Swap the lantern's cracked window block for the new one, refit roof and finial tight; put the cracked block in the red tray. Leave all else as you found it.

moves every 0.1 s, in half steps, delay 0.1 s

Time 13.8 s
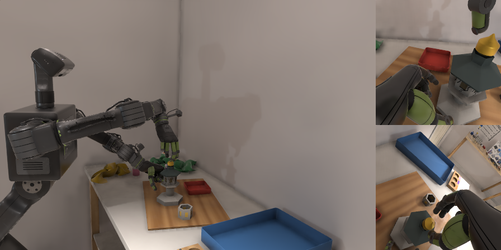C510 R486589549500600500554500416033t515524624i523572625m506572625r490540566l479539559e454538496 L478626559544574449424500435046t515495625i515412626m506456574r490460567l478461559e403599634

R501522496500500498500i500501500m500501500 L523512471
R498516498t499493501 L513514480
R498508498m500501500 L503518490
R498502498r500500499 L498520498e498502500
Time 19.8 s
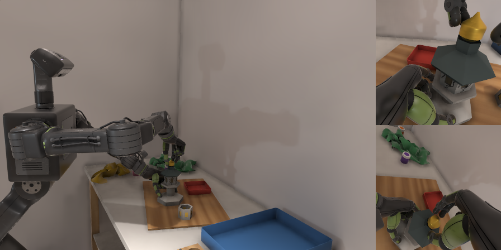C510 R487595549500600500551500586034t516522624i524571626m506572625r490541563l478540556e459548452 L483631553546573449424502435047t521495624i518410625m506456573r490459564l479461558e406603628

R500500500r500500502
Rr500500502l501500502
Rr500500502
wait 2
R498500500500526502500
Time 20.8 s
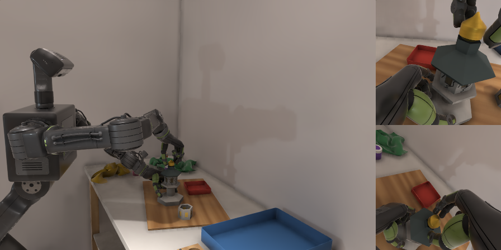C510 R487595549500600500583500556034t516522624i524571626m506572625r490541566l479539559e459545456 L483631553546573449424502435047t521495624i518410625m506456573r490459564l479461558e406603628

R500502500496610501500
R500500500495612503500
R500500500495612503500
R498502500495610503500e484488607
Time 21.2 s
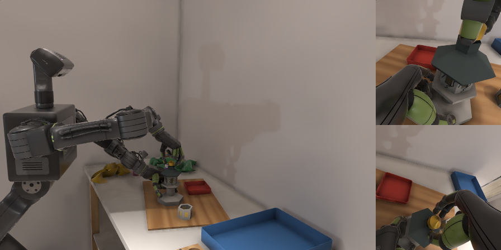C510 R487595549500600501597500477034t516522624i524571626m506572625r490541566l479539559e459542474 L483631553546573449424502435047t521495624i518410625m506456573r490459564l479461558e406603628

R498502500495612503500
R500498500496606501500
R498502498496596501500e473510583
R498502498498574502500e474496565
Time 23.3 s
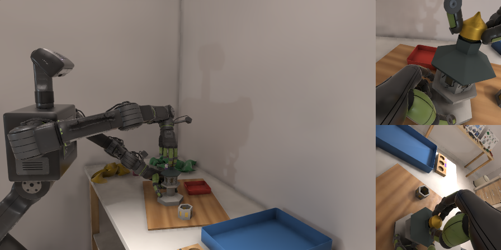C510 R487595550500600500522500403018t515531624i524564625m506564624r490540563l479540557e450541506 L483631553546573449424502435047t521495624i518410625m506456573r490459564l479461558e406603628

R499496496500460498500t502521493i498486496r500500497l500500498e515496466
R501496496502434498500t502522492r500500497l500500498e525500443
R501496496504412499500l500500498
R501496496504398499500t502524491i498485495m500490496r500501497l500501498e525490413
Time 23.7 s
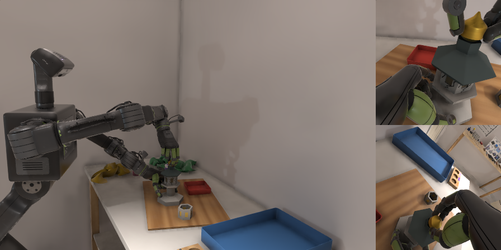C510 R487595550500600500557500418018t516530624i524564625m506563624r490540560l479540554e454540498 L483631553546573449424502435047t521495624i518410625m506456573r490459564l479461558e406603628

R500496498502392498500t502526490m500489496l500501498
R500496498503390496500m500490496
R498496498505388497500t502525491r499501499l500501499
R498496498504390499500t502523491i498487495m499491496l500501499
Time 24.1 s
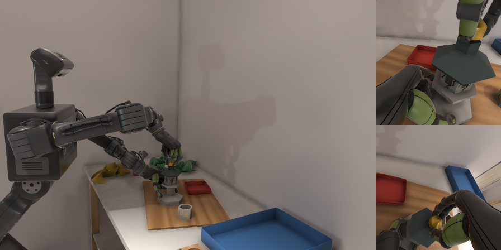C510 R488595549501600500599499485018t515530624i524564625m507563625r490541557l479541552e458538479 L483631553546573449424502435047t521495624i518410625m506456573r490459564l479461558e406603628

R498496498504392499500t502521493i498487496
R498494498504394499500t502519493i498488496m499492497r500501499 L494518499
R500494498504404499500t502519494
R500494500504416499500t501515496i498490497m500494498
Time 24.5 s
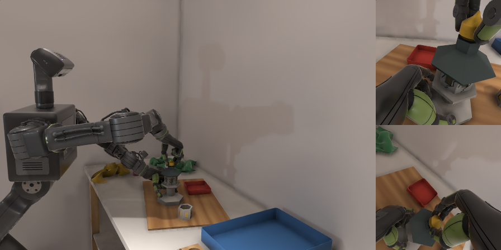C510 R488596549500600500580500560018t515531624i524564626m506563625r490542556l478542551e459542459 L483631553546573449424502435047t521495624i518410625m506456573r490459564l479461558e406603628

R500494500504442499500t500506499i499496499m500498499
R500494500502470498500t500499500i500501500m500501500r500499500
R498494500500508500500t500497500i500503500m500503500
R498496500500546502500t500496500i500504500m500505500
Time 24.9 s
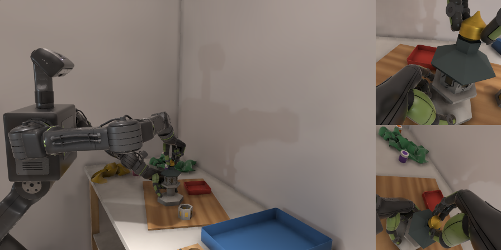C510 R488596549500600500554500584022t515528624i524566626m506565625r490542556l478542551e459546453 L483631553546573449424502434047t521495624i518410625m506456573r490459564l479461558e406603628

R496500499497576504500t500495500i500504500m500505500r500500503l500499501e505494531
R498502500497596504500t500497500m501503500r500499503l500498505
R500502502498606502500i500501500r500499507l500499504
R500502502496612501500l500499503
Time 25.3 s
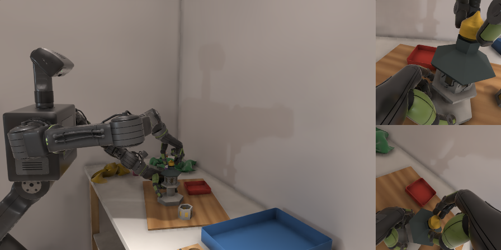C510 R487595549499600501592500540031t515524624i524570626m506570625r490541559l478540554e459544459 L483631553546573449424502435047t521495624i518410625m506456573r490459564l479461558e406603628

R498500502495614503500r500500504l501498503
R498502500495612503500r500500502l501499503
R500500498494612501500r500500502
R498500498493612503500t500503500i500495499m500497500r500500502l500501502
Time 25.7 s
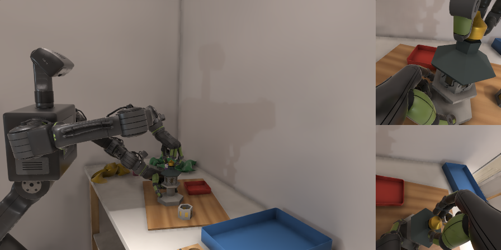C510 R488595549500600501591500458031t515524624i524570626m507570625r490540564l479539558e459541479 L483631553546573449424502435047t521495624i518410625m506456573r490459564l479461558e406603628

R496500499495606503500t500504500i500493499m500495500
R496502499495596503500t500504500i500494500m500495500e469500584
R498502498498574502500t500504500i500496500m500495500e470484564
R498498500500550500500t500499500i500499500m500499500e475482545
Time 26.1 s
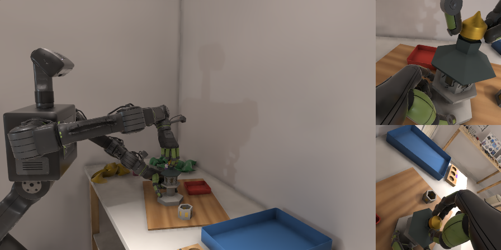C510 R487595550500600500538500407023t515527624i524565626m507565625r490540566l478539559e454543499 L483631553546573449424502435047t521495624i518410625m506456573r490459564l479461558e406603628

R498496498500520500500t501509498i499495498m500496498r500500499l500500499
R498498498500494500500t502520494i498490497m499491496r500500497l500500497
R498498498500464500500t502521493i498489496l501500497e512498472
R498496498502440500500t502520493i498488496m499490496r500500497e522498451
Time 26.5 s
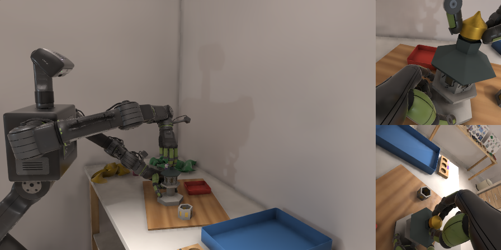C510 R487595550500600500530500404019t515530624i524564625m506563625r490540564l478539557e451540504 L483631553546573449424502435047t521495624i518410625m506456573r490459564l479461558e406603628

R501496496502416498500r500500497l501501498e527496429
R501496496502398498500l501501498e527496413
R499496496504390499500t501523492i498486496m500490496r500500497l500500498
R498496498504390499500t502526490i498485495m500489495r500500497l500500498
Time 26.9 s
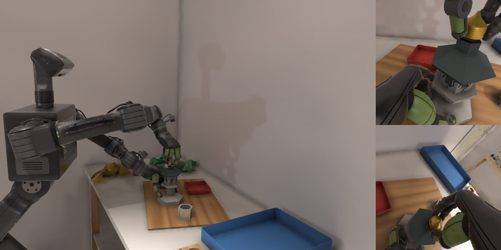C510 R487595549500600500582500443018t515530624i523564625m506563625r490540561l479540555e456540490 L483631553546573449424502435047t521495624i518410625m506456573r490459564l479461558e406603628

R498494498505390497500t502528489i498484495m500488495l500500498
R498494498505390497500t502527490i498485495r500501497l500501498
R500494498504392499500t502526490
R500494498504392499500t501523492i498486496m500489496l500501499
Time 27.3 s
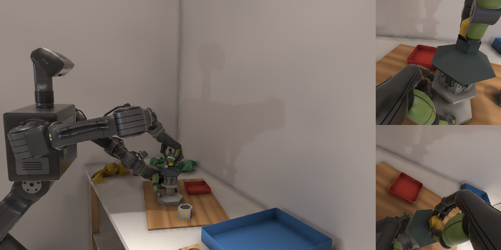C510 R487596549500600500598500522018t515531624i524564625m506563625r490541558l479541552e459539469 L483631553546573449424502435047t521496624i518410625m506456573r490459564l479461558e406603628

R500494498504400499500t501521493i498487496m500491496r499501499l500501499
R500492498504414499500t501518495i498489497m500492497
R500492500504438499500t500508498i499495499m500496499r500501500
R500492500504462501500t500499500i500500499m499500500r501499500l500499501
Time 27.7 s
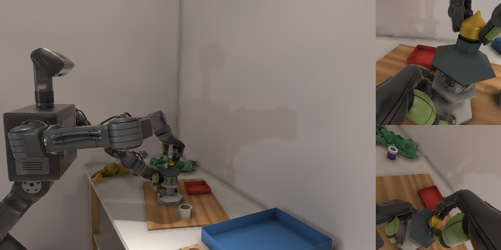C510 R487596549500600499561500579019t515530624i524565626m507564625r490542556l478542551e459545454 L483631553546573449424502435048t521496624i518410625m506456573r490459564l479461558e406603628

R500494500502480500500t500497500i500502500m500502500
Rt500496499i500504499m500504499
Rt500495500i500505500m500505499r500500503l501499502
Rt500496500i500503500r499499504l501498503
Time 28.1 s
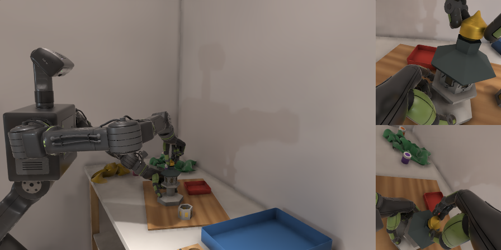C510 R487595549501600500550499587026t515526624i524568625m506567625r491541557l478541552e459547452 L483631553546573449424502435047t521496624i518410625m506456573r490459564l479461558e406603628

Rt500498500r499501505l501499505
Rr500500505
R500500500500508502500r500500504l500499503
R498500500500532502500r500499503l500500502
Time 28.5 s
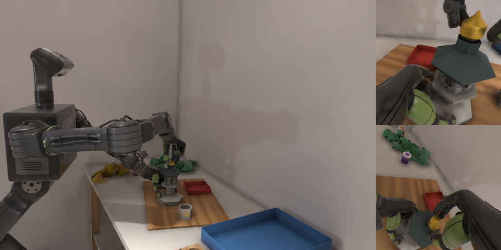C510 R488595549500600500551500586031t515524624i524570626m506570625r490541563l479539557e459547452 L483631553546573449424502435047t521496624i518410625m506456573r490459564l479461558e406603628

R496502499498560502500r500500502l500500502e501484518
R496502501496584501500e506494539
R498502502496600501500
R498500502498608502500
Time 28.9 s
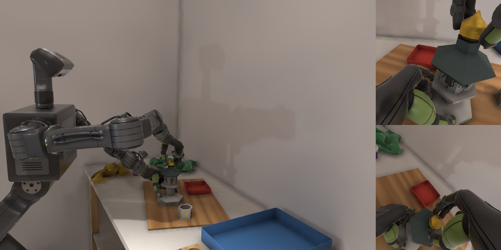C510 R487596549499600500586501551031t515524624i524570626m506570625r490540566l479539559e459545457 L483631553545573449424502435047t521496624i518410625m506456573r490459564l479461558e406603628

R498500502498610502500
R500500502496614501500e494480606
R500500500493612503500
R498498500495612503500e482496606
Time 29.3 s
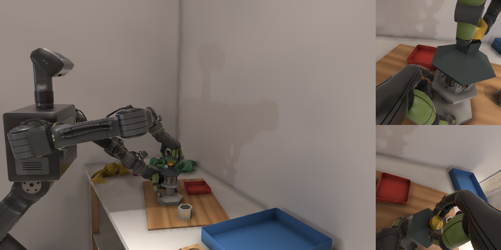C510 R487596549500600501596500471031t515524624i524570626m506570625r490540566l479539559e459541476 L483631553545573449424502435048t521496624i518410625m506456573r490459564l479461558e406603628

R498500500496610501500t500504501i500494500m500496501
R498498498496604501500
R498500498495592503500t500504500i500494500m500495500e472510579
R498500500498568502500t500503500i500499500m500498500e472492563
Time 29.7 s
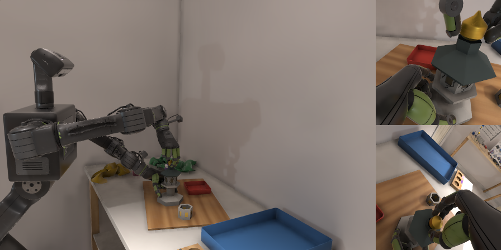C510 R487595550500600500547500412024t515527625i524565626m506567626r490540566l479539559e455543497 L483632553546573449424502435048t521496624i518410625m506456573r490459564l479461558e406603628

R498498500500542500500t501508498i499496499m500496498r500500499l500500499e480488539
R496498497500512500500t502519494i498490497m500491496r500500497l500500498
R496498497500486500500t503525491i497486495m500488495l501500497
R498498498502456500500t502519494i498488496m500491497r500500497e516496464
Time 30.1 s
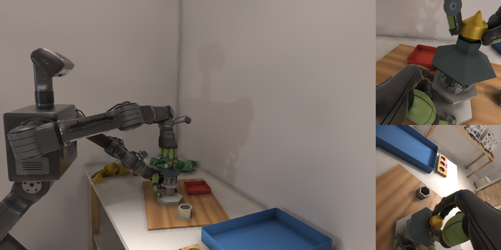C510 R487595550501600500525499403018t515531624i524565626m506564625r490540564l479539558e451541505 L483632553545573449424502435048t521496624i518410625m506456573r490459564l479461558e406603628

R499498496502430500500t501521492i498487495m500491496r500500497l501501497e525500439
R499496496502410498500t501518494i498488496m500493497
R500496498504396499500t501519493r500500497l500500498e525492413
R500496498504388499500t501521492i498487496m499492497l500500498
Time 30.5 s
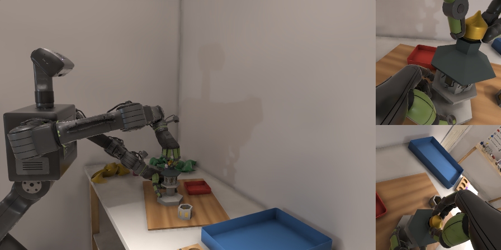C510 R487596550500600500572499431018t516531624i524564625m506563624r491540561l479540555e455540494 L483632553546573449424502435048t521496624i518410625m506456573r490459564l479461558e406603628

R500496498505388497500t502524490i498486495m499490496r500501497l500500498
R498496498505390497500t502526490i498485495l500501498
R500496498504390499500m500490496
R500494498504392499500r499501499l500501499
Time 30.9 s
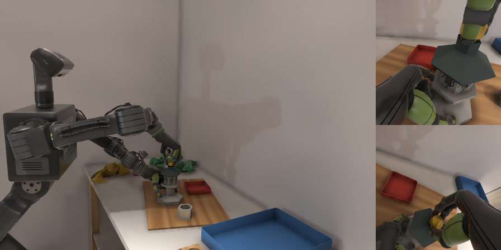C510 R487596549500600500600500507017t516532624i524564625m505563624r491541557l479540552e459539473 L483632553546573449424502435048t521496624i518410625m506456573r490459564l479461558e406603628

R500494498504396499500t501524490r499501499l500501499
R500494498504408499500t501523491i497486495m501491496
R500494498504420499500t501517494i498490497m500493497r500501499
R502492498504444499500t500506498i499496499m500497499r501500500
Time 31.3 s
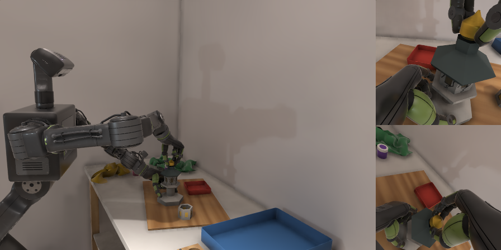C510 R487596549500600499569501572017t515532624i524565625m506564625r490542556l478541551e459544456 L483632553545573449424502435048t521496624i518410625m506456573r490459564l479461558e406603628

R502492500502472498500t500499500i500501500m499501500r500500501l500499501
R500494500500512500500t500497500i500503500m500503500
R498496500500548502500t500496500i500505500m500505500
R496500499498578502500e505492533
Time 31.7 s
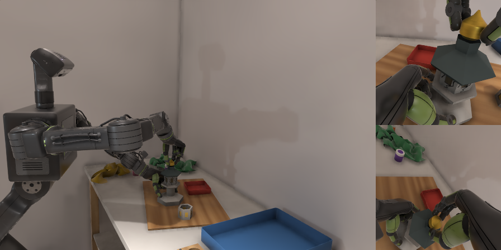C510 R487596549500600500562500578023t515528624i524567625m505566625r490542557l478541552e459546453 L483632553545573449424502435048t521496624i518410625m506456573r490459564l479461558e406603628

R498502500495598503500i500502500m500501500
R500502502495608503500t500498500m500501500r500498503l501500502
R500502502496612501500m501501501r500499504l501498503
R498502500496612501500l501499505
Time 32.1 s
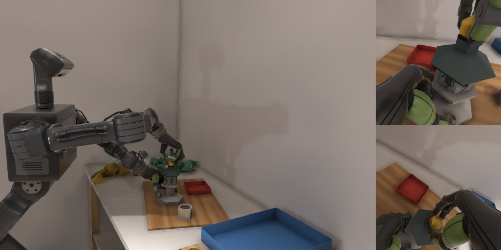C510 R487595549499600501599500517029t515525624i524570626m505569625r490541559l478540553e460543464 L483632553545573449424502435048t521496624i518410625m506456573r490459564l479461558e406603628

R498500500496612501500r500500502l500500503
R498500500496614501500t500499501r500500502l500500503
R498500498495612503500t500503501i499495500m500494500r500499505l500500503
R498500498495604503500
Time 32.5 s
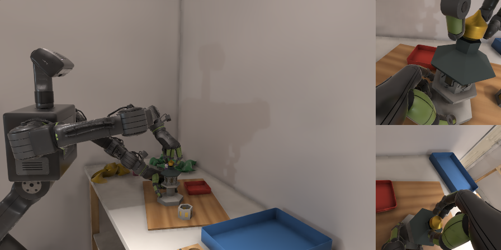C510 R487595550501600501578500438030t515524624i524570626m506569626r490541563l478539558e458542486 L483632553545573449424502435048t521496624i518410625m506456573r490459564l479461558e406603628

R496502497495594503500t500506500i500494500m500494500e471498587
R496502499495572503500t500503499i500498499m500498499e467482568
R498496500498548502500t501512496i499495498m500494497r500501498l501500499e475484547
R498496498500518500500t502522492i498489496m500489494r500500497l501500497
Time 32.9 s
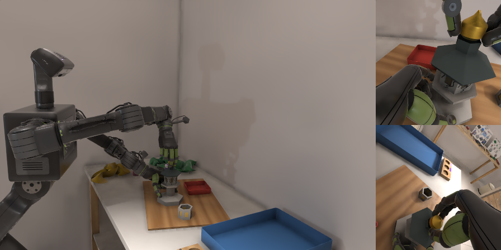C510 R487595550500600500527500404021t515529624i524566625m506565626r490540566l478539560e452542503 L483632553545573449424502435048t521496624i518410625m506456573r490459564l479461558e406603628

R498498498500492500500t503528489i498485495m499486493r500500497
R498496498502462498500i498484495r500500497l501500497e514496472
R499496496502436498500m499486494r500500497e525502445
R499496496502414498500r500500497l500500498
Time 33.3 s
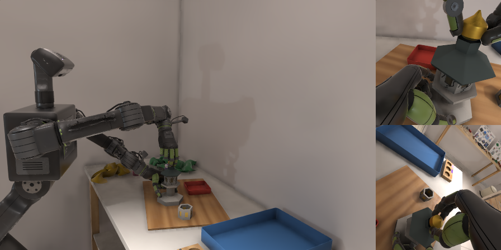C510 R487595550500600500541499409017t516532623i525564625m505563624r490540562l479539556e452541502 L483632553546573449424502435048t521496624i518410625m506456573r490459564l479461558e406603628

R501496496504398499500r500500497l500500498e525488413
R501496496504390499500t502525490m501489495l500500498
R500496498504390499500t501524491i497487496m501490496r500501497l500501498
R500496498504390499500t501522492i497488496l500501498
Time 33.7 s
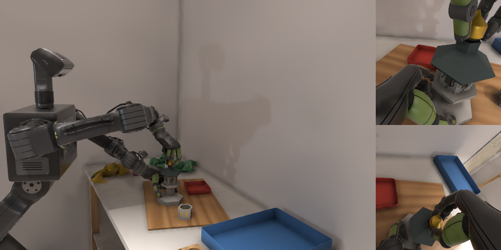C510 R487596549500600500593500463016t516531624i525564625m505562624r490540559l479540553e457539485 L483632553546573449424502435048t521496624i518409625m506456573r490459564l479461558e406603628

R498496498504390499500t501521493m500491497
R498494498505390497500t501519493i498489496m500492497r499501499l500501499
R498494498504394499500t500517494i498490497m500493497l500501499
R498494498504404499500t500516495r500501499
